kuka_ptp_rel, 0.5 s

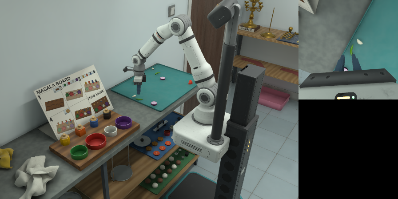R joints -4 25 115 2 39 -31, 532 37 77, 1 2 -100, 55 -84 -1, 22. Torso joints 494. Base. Camera -558 1334 1043, 52 -68 -52, -79 -61 1

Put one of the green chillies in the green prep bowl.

PTP_REL {A1 1.21, A2 2.66, A3 0.24, A4 -0.70, A5 -2.43, A6 -2.54}
